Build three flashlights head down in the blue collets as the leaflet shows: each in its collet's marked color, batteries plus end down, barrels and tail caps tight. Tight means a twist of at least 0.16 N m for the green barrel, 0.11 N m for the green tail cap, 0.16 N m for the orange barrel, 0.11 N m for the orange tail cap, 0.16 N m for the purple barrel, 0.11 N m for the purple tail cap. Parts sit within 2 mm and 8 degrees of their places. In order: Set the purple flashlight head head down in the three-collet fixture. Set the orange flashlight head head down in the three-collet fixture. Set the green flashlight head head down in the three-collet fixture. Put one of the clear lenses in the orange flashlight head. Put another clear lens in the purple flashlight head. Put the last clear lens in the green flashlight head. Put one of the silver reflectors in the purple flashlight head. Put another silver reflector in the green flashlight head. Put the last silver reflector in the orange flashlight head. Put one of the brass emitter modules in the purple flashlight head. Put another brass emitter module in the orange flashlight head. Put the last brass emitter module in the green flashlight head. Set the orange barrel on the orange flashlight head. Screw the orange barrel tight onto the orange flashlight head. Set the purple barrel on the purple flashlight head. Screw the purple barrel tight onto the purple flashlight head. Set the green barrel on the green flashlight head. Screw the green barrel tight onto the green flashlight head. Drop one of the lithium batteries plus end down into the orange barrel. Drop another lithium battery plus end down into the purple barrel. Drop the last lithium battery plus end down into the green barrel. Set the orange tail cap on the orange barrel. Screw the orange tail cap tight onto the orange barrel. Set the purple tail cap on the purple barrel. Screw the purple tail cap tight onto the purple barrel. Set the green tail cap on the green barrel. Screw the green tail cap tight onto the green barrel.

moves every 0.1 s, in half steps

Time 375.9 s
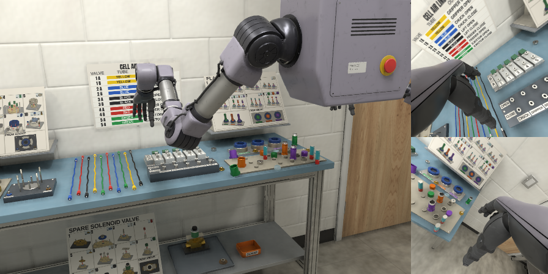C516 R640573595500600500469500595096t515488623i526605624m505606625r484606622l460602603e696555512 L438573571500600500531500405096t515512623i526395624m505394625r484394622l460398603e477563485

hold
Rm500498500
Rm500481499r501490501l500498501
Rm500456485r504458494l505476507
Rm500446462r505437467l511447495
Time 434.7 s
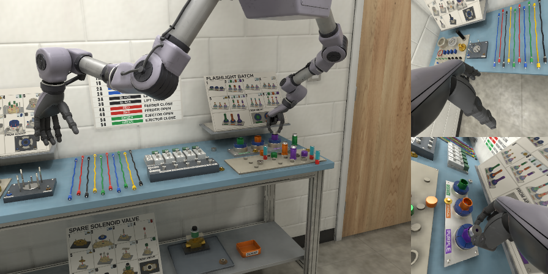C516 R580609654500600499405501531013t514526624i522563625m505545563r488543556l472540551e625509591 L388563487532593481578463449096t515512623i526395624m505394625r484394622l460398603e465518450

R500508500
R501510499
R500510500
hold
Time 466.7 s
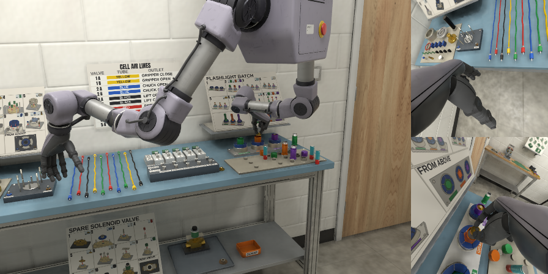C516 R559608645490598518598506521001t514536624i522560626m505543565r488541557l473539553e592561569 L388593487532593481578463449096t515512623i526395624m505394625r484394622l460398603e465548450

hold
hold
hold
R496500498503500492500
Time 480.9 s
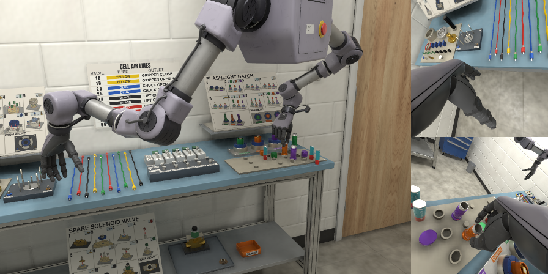C516 R585615617500600500439500421020t515522624i523570625m505543574r489540566l473538559e642512600 L388593487532593481578463449096t515512623i526395624m505394625r484394622l460398603e465548450

Rt500504500i500496500
R500504500500500500500t500504500i500496500
Rt500504500i500496500
Rt500504500i500495500
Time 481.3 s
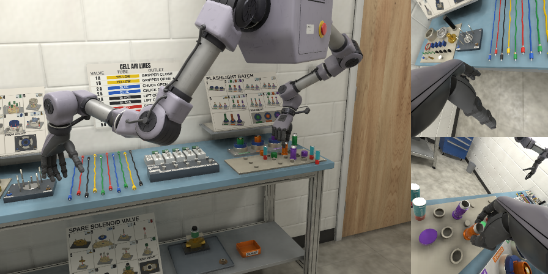C516 R585616618500600500439500421013t515526624i522565626m505543574r489540566l473538559e642515598 L388593487532593481578463449096t515512623i526395624m505394625r484394622l460398603e465548450

Rt500504500i500495500
R500498500t500501500i500499500
R500486500t500505499i500495499m500500499
R497470503t500509498i499491497m500500497r500500497l500500498
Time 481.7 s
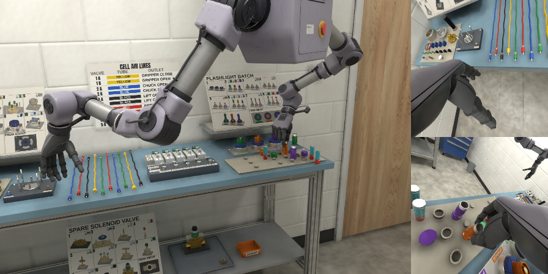C516 R585614617500600500439500421012t515527625i522564626m505543573r489540565l473538559e642514599 L388593487532593481578463449096t515512623i526395624m505394625r484394622l460398603e465548450

R482452519500494500500t501511497i499489496
R466442537500486500500m500500497r500500497l500500497
R446444556500480500500t502513497i499488497m500500497r500500497
R437452567499476501500m500500497l500500498
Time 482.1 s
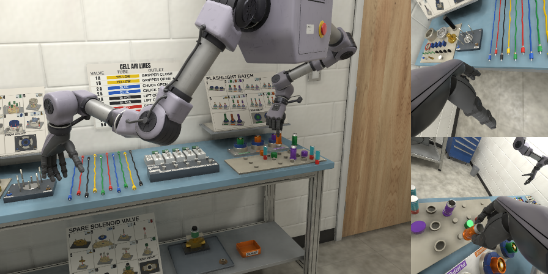C516 R579605624500600501445501416010t514528624i522563625m505543570r489540562l473538556e639508606 L388593487532593481578463449096t515512623i526395624m505394625r484394622l460398603e465548450

R431458573499476501500m500500497r500500497l500500498
R429460574500474500500
R431472575501474499500t503512497m500500497r500501497l500501498
R432488568499476499500
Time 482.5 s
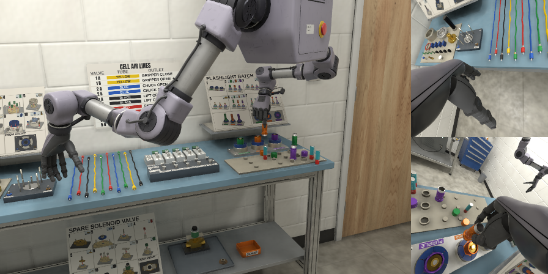C516 R563597641500600500463500407010t514528624i522563626m505543566r488541558l473538554e623528606 L388593487532593481578463449096t515512623i526395624m505394625r484394622l460398603e465548451

R450504546499482499500i499488495m500500497r500501498l500501498
R469514526501488499500
R490514510
R497506503t503512497i499488496m500501499r500502499l500501499
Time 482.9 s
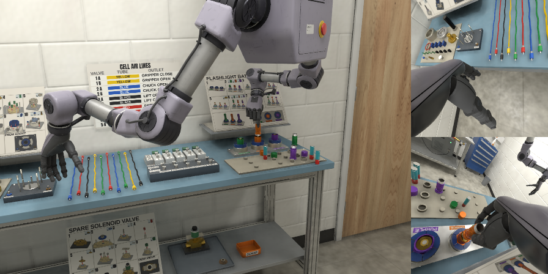C516 R558598646500600500469500405010t514528624i522563625m505543563r488542556l473539552e607537607 L388593487532593481578463449096t515512623i526395624m505394625r484394622l460398603e465548451

hold
hold
R501504499501500501500
R503506500
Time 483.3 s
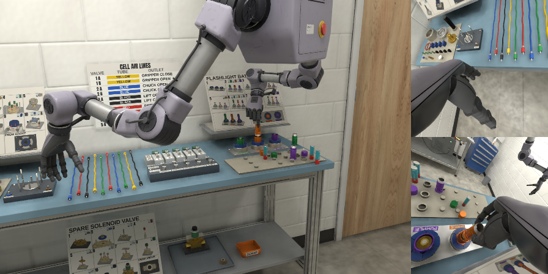C516 R558599646500600501469500405011t515528624i522563625m505544563r488543555l472540551e607538606 L388593487532593481578463449096t515512623i526395624m505394625r484394622l460398603e465548450

R501508501501500501500
R499508501
R500510500
R500510500
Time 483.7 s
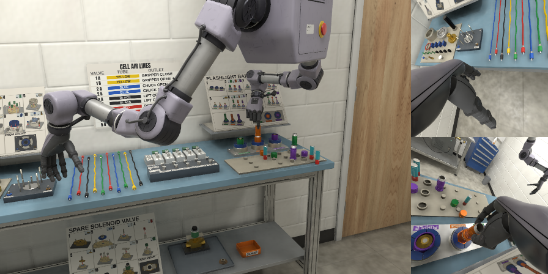C516 R558601646499600501469501405011t515528624i522563625m505544563r488543555l472540551e607538606 L388593487532593481578463449096t515512623i526395624m505394625r484394622l460398603e465548450

R500508500
hold
hold
R500502500500522500500
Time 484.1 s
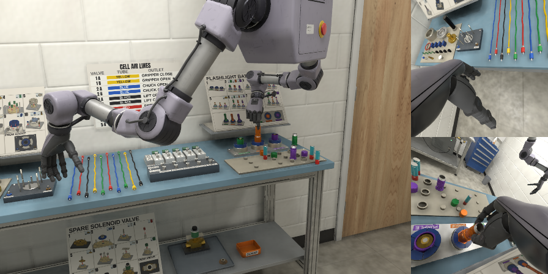C516 R558601646499600501469501405011t515528624i522563625m505544563r488543555l472540551e606538606 L388593487532593481578463449096t515512623i526395624m505394625r484394622l460398603e465548450

R501502501500546500500
R504502502500576500500
R503502503500598500500
R503502503500612500500
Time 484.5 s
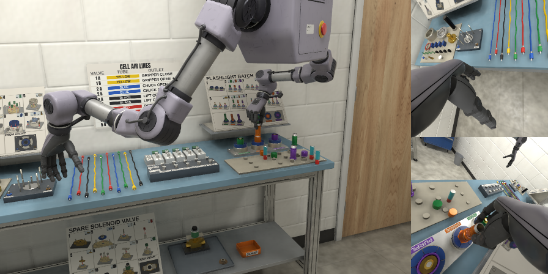C516 R558601647501600501423502436011t514528624i522563625m505544563r488543555l472540551e620531605 L388593487532593481578463449096t515512623i526395624m505394625r484394622l460398603e465548450

R506502503501614501500t504512497m500501500l500501499
R504502502501602501500
R504504502501588501500
R503504500501582501500
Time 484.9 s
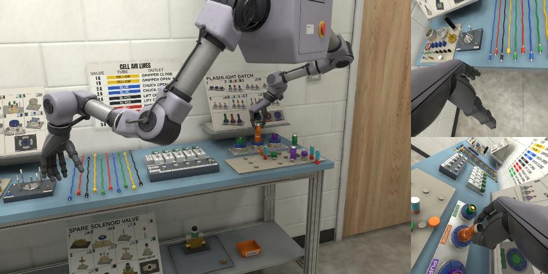C516 R558601648502600501400502500011t515528624i522563625m505545563r488543555l472541550e636516604 L388593487532593481578463449096t515512623i526395624m505394625r484394622l460398603e465548450

R504504499501578501500
R503504497501576501500
R502504496501580501500
R502504496501588501500
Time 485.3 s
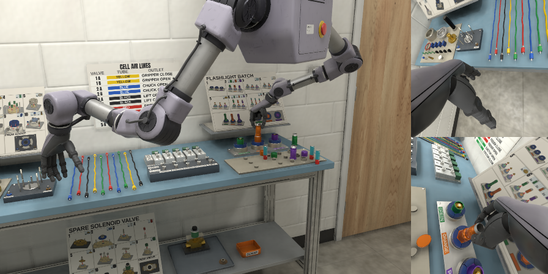C516 R559601647502600500414502552011t515528624i522563625m505545563r488543555l472541550e641520595 L388593487532593481578463449096t515512623i526395624m505394625r484394622l460398603e465548450

R503504497503600500500
R503504497503610500500
R503504497501612499500
R503504497501614499500
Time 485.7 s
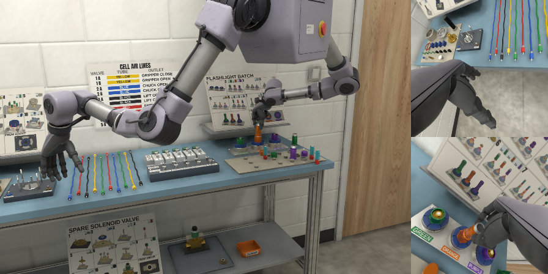C516 R559601647501600499463501593011t515528624i522563625m505545563r488543555l472541550e634540577 L388593487532593481578463449096t515512623i526395624m505394625r484394622l460398603e465548450

R502504496501616499500
R500504494500616497500
R499504496500614497500
R499504496500616497500
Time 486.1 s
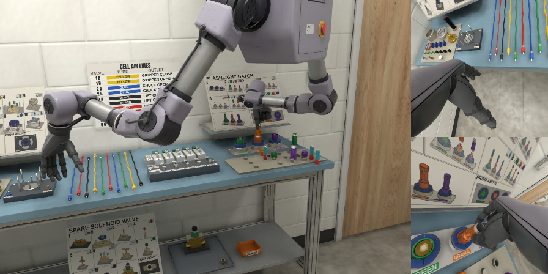C516 R559601646500600499550501587011t515528624i522563625m505545563r488543555l472541550e609557568 L388593487532593481578463449096t515512623i526395624m505394625r484394622l460398603e465548450

R499504496499610496500
R499502496499594496500
R499502496499570496500
R502502496499540499500
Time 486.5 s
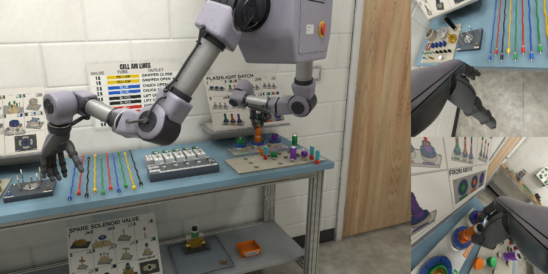C516 R559601646500600499590501544011t515528624i522563625m505545563r488543555l472541550e591560573 L388593487532593481578463449096t515512623i526395624m505394625r484394622l460398603e465548451

R501502499499516499500
Rt504511497i499490497
Rt504510498i499491498
Rt503508498i499492498
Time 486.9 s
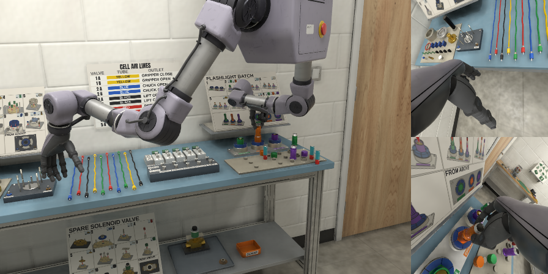C516 R559601646500600498591500541012t516528624i522563626m505545563r488543555l472541550e589560574 L388593487532593481578463449096t515512623i526395624m505394625r484394622l460398603e465548450

Rt501503499i500497499
Rt499500500i500500499
R500502500500498500500t499500500i500501500
R500502500500496500500i500501500
R500502500500480500500t500499500i500501500
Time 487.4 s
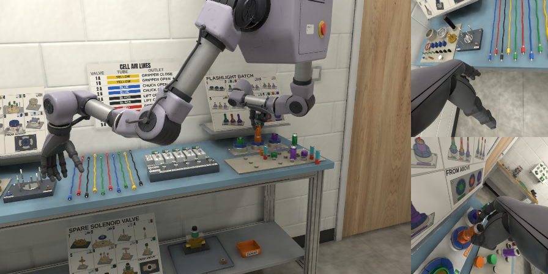C516 R559601646500600498591500542014t515526625i522565625m505545563r488543555l472541550e589560574 L388593487532593481578463449096t515512623i526395624m505394625r484394622l460398603e465548450

R500502500500460500500t500498500i500503500
R503502500501428501500t500495500i500505500m500499503r500499502l500499502
R503500503501406501500t500496500m500499506r500499505l501498505
R503498503501390501500t500498500i500503500m500500506r500499505l501497505
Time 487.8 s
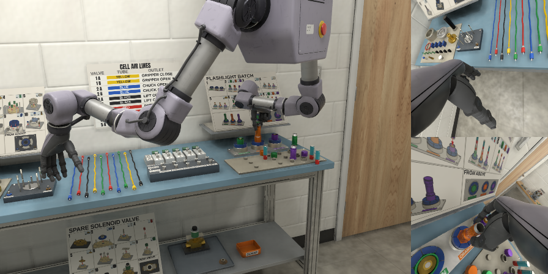C516 R559602646501600498570501571019t515523625i522569625m505545565r488543557l472540552e600559569 L388592487532593481578463449096t515512623i526395624m505394625r484394622l460398603e465548450

R501498504501384501500m500500506r500499505l500498505
R501498504500384503500m500499505r500499505l500499504
R501498504500386503500m500499504r500499504l500500503
R500498503500384503500r500499503
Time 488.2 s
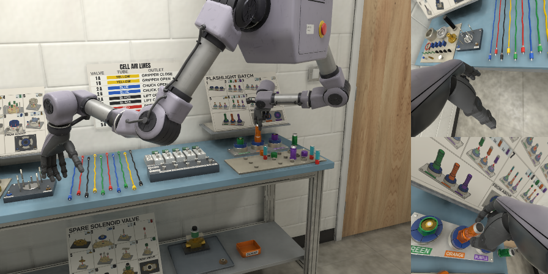C516 R559602647503600499497501600021t515522625i523571625m505544572r489541564l473537558e626548572 L388593487532593481578463449096t515512623i526395624m505394625r484394622l460398603e465548450

R499498501498384504500
R497498503498390504500
R497496503498398504500
R497498503498408504500
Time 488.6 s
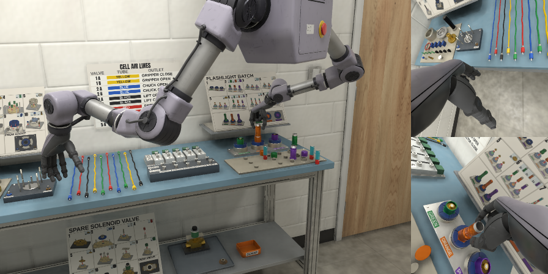C516 R559602647502600500427501568021t515522625i523571625m505543574r489540566l473538559e641526589 L388593487532593481578463449096t515512623i526395624m505394625r484394622l460398603e465548451

R497498503498416504500
R498498504499424501500
R497498503499424501500
R496498501497420500500
